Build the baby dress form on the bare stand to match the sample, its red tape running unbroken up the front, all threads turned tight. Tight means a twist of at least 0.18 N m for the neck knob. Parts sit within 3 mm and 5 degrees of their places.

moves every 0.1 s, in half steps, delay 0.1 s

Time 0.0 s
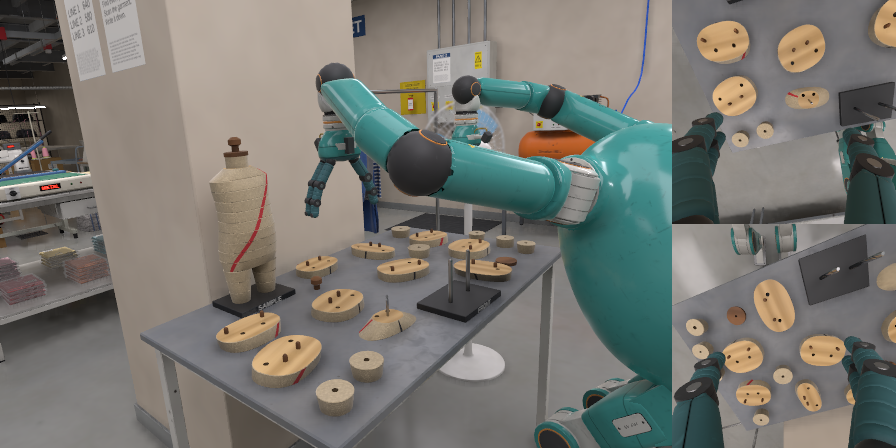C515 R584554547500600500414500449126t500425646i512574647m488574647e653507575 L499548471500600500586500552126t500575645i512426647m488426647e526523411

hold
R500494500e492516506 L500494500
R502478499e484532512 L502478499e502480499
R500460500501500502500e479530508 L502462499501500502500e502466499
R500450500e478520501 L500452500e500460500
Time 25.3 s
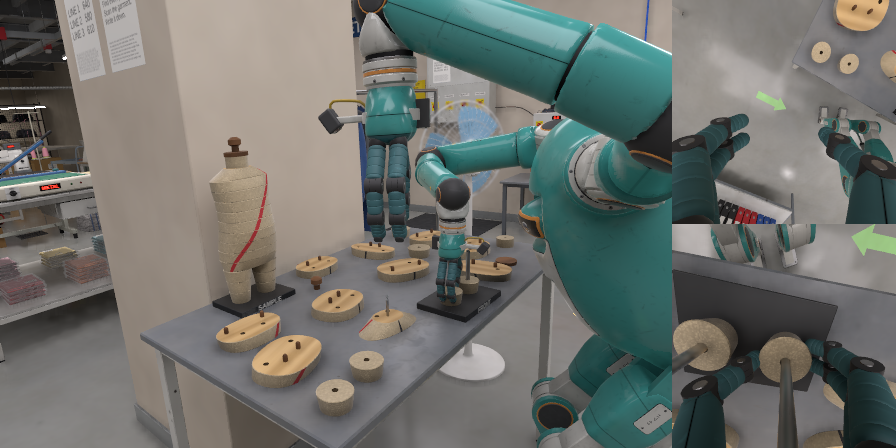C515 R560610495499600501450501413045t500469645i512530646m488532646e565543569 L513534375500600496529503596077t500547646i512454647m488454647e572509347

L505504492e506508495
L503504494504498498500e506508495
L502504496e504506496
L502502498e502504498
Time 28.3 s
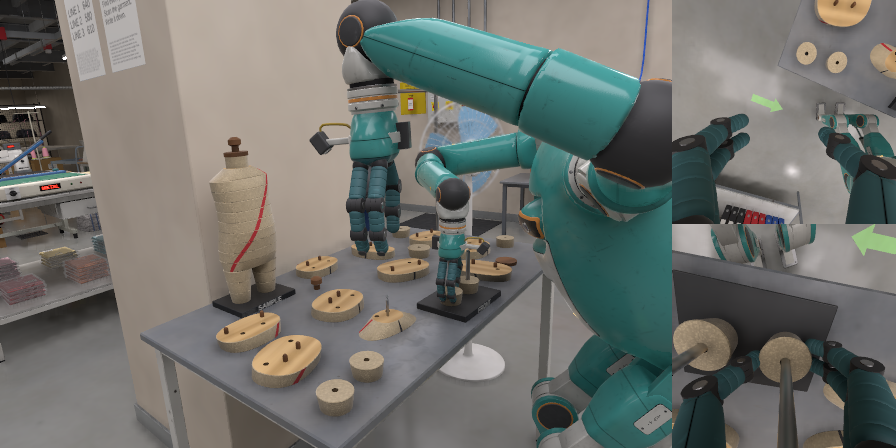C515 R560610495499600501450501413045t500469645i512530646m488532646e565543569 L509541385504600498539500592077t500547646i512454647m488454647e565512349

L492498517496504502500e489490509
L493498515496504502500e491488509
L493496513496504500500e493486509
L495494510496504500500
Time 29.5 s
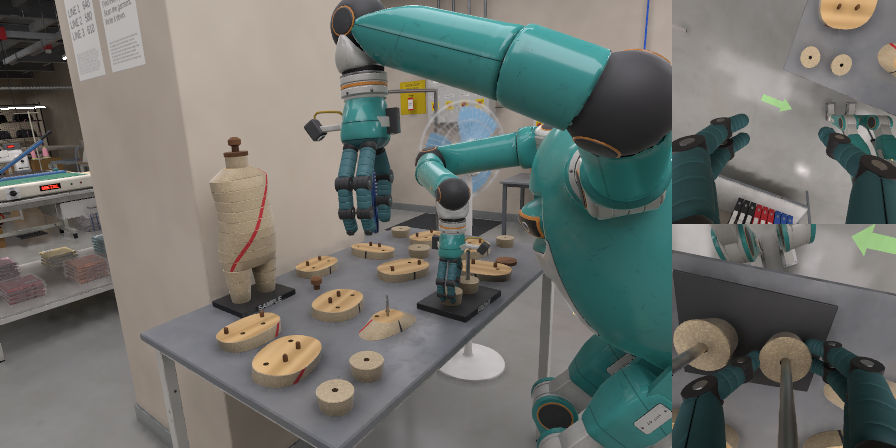C515 R560610495499600501450501413045t500469645i512530646m488532646e565543569 L507536389501599489541510591077t500547646i512454647m488454647e562505354

L503490484500494502500e502504498
L506492482500494502500e538452499
L506492482500492502500e546446500
L510490477502490504500e552448497
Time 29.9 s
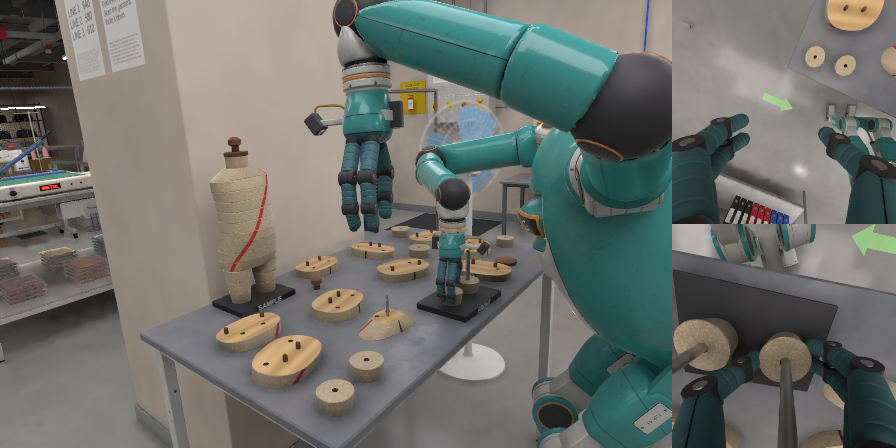C515 R560610495499600502450501413045t500469645i512530646m488532646e566543568 L507535386501599488538511592077t500547646i512454647m488454647e562506353

L517484461504486504500e561456489
L522484452508484505500e564468481
L524494450510482503500e558484479
L522498456512484501500e550494478
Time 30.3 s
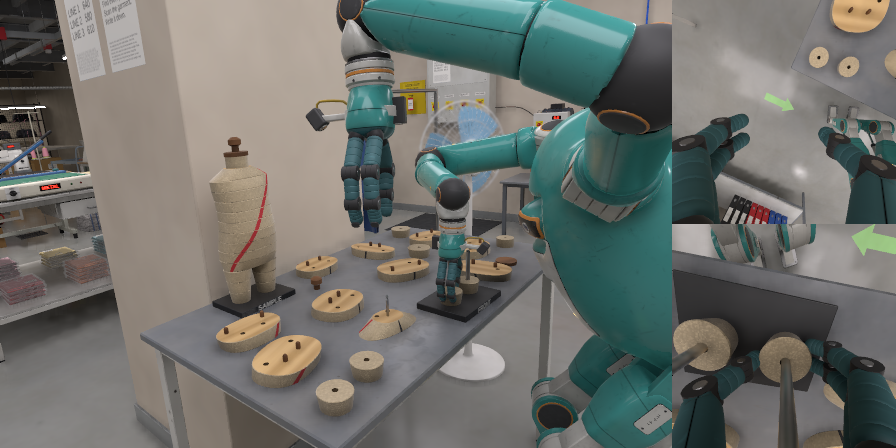C515 R560610495499600501450501413045t500469645i512530646m488532646e565543569 L508533384499599488535512593077t500547646i512454647m488454647e566500354

L517504465510488501500e534504483
L510504479506492501500e519506490
L507506487504494498500e511506493
L507504487504494498500e511506493
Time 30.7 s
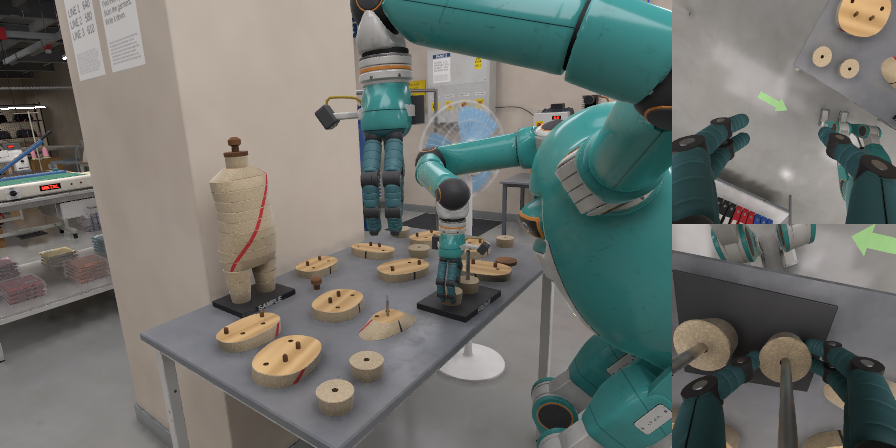C515 R560610495499600501450501413045t500469645i512530646m488532646e565543569 L511533378499600494527506596077t500547646i512454647m488454647e574500350

L507506487504496500500e511506493
L507506489504496500500e511508493
L507506493504496498500e508506495
L505506494504498498500e506506497
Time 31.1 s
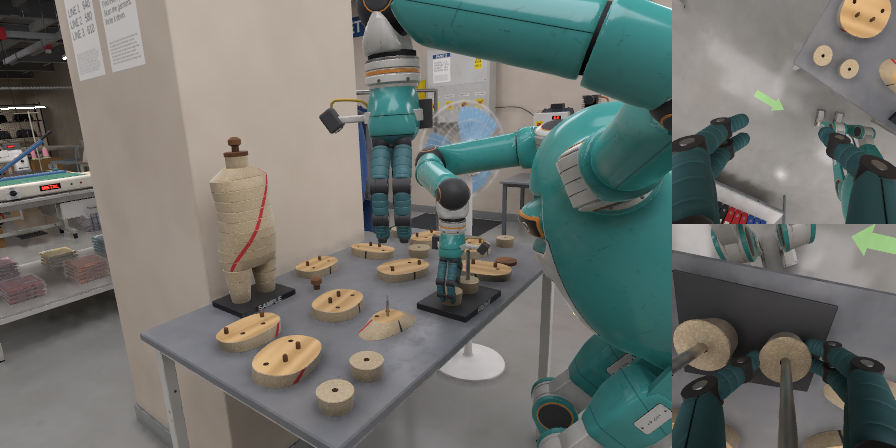C515 R560610495499600501450501413045t500469645i512530646m488532646e565543569 L513534375500600497524503597077t500547646i512454647m488454647e577501349

L503504494502498500500e506506497
L503504494502498500500e504506496
L502502496
L502502498
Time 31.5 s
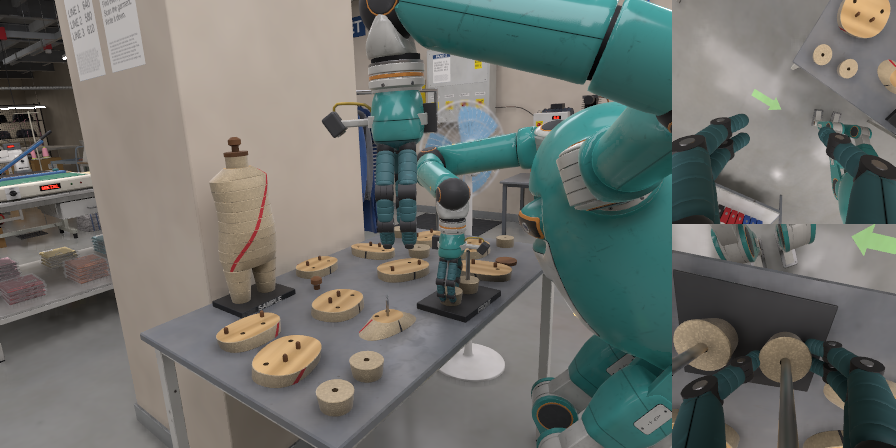C515 R560610495499600501450501413045t500469645i512530646m488532646e565543569 L513535374500600499522501598077t500547646i512454647m488454647e578503348

hold
hold
hold
R500498500t500509498i500493498m500493499 L497516514
R500496500t500501500i500499500m500499500 L495534532502500500500
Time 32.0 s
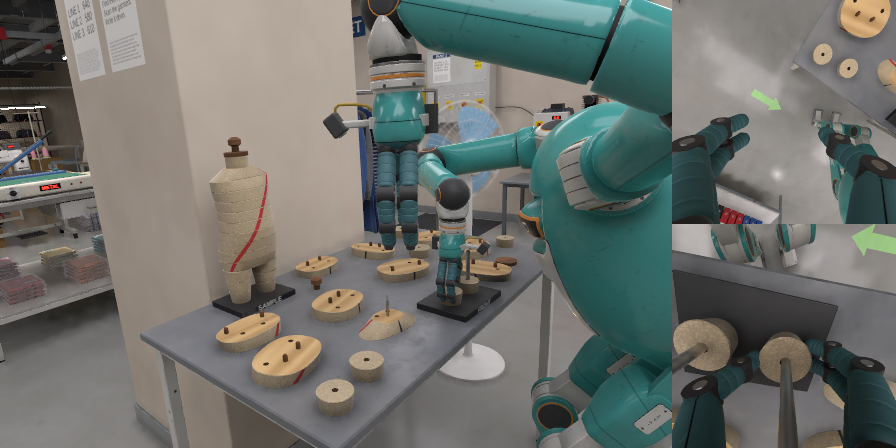C515 R560610495499600501450501413045t500469645i512530646m488532646e565543569 L514535374500600499522501598077t500547646i512454647m488454647e579503348

Rt500499500i500501500m500501500 L491560555
Rt500498500i500503500m500503500 L487582575
Rt500497500i500504500m500504500 L484596589
R498496500t500493500i500508500m500507500 L484600593500502500500
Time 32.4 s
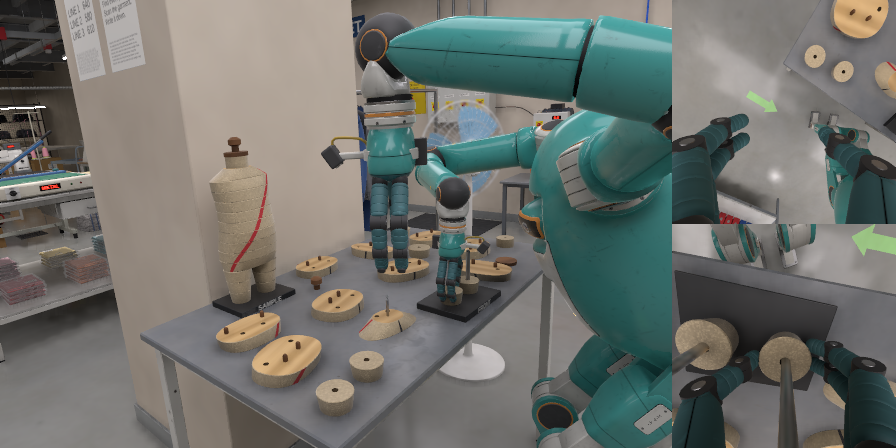C515 R560610495499600501450501413049t500467645i512531646m488533646e565543569 L512545383500600500522500598077t500547646i512454647m488454647e576503348

R496482504t500485500i500515500m500514500 L484600593
R493466513500502500500t500484500i500516500m500514500 L484600593502502500500
R480456544500506500500 L486600593
R469456578500508500500 L486602591
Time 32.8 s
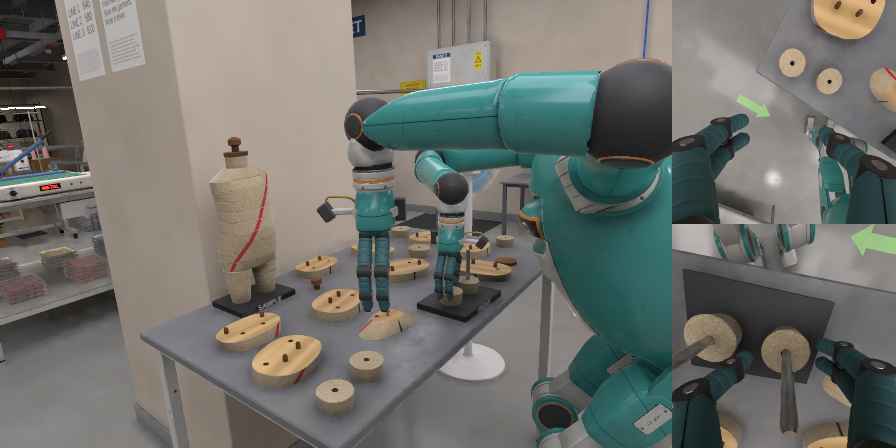C515 R559606496499600502450501414074t500454646i512545646m488545647e566541570 L508569405501600500523500597077t500547646i512454647m488454647e561509352

R478466609i500502500 L486602591e420548545
R493480628 L484602587502502500500e423550552
R504490637 L485596575e436556547
R512494636500500498500 L491594557
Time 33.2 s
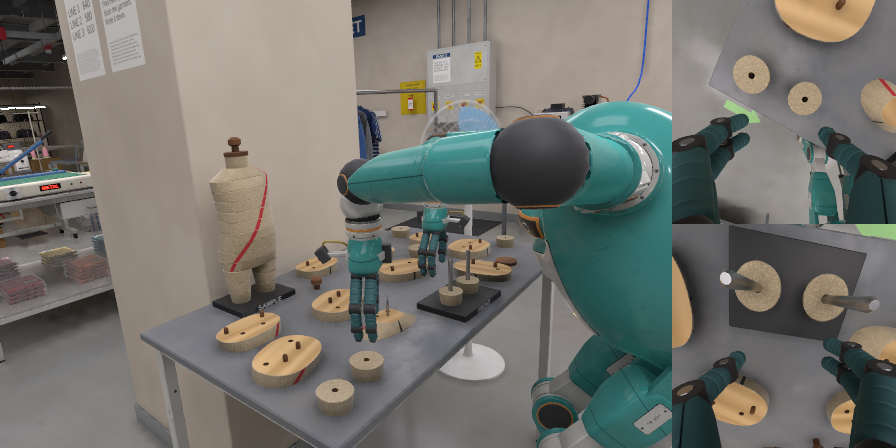C515 R555599518499600501447500415085t500448645i512550646m488550646e578534588 L505591425501600500524500597077t500547646i512454647m488454647e544520362

R516494634500498498500 L495572536500500502500
R516494634e617464562 L498548518
R518496636500498500500 L499524506
R518496636500496500500
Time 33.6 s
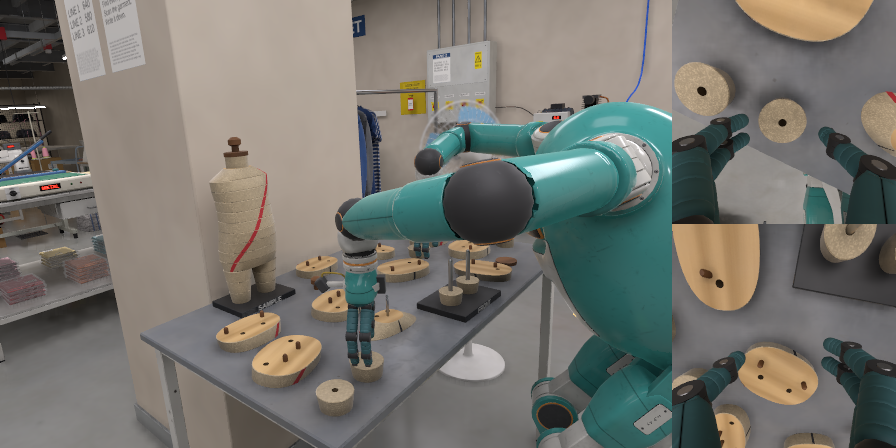C515 R558598547499600501447500415085t500448645i512551646m488550646e603528605 L504607433501600500525500597077t500547646i512454647m488454647e536530368

R518496636
R518496634500496498500
R516496634
R516494634502496500500
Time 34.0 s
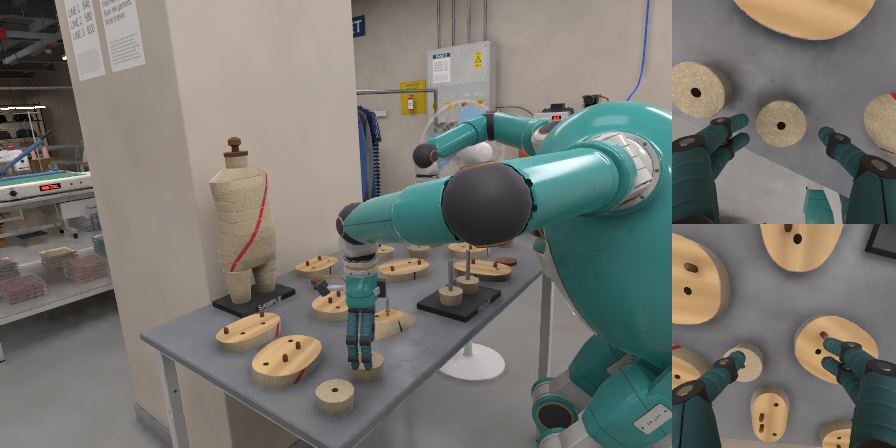C515 R562597576500600500449500414085t500448645i512551646m488550646e626521611 L504608433500600500525500597077t500547646i512454647m488454647e536530368

R518494636502496500500
R518496636
R518496634500496500500
R518496634
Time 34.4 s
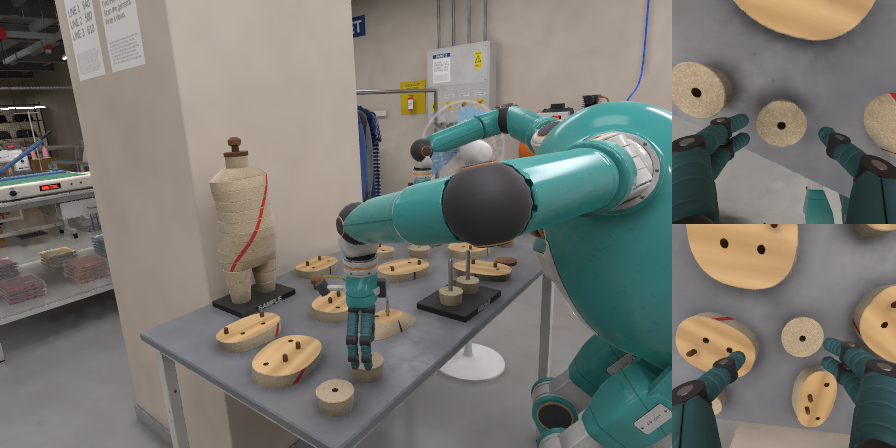C515 R566596605500600500451500413085t500448645i512551646m488550646e638518611 L504608433500600500525500597077t500547646i512454647m488454647e536530368

R518496636502496500500
R517496632502496498500
R515496622e478506500
R515496608502498500500e470510503
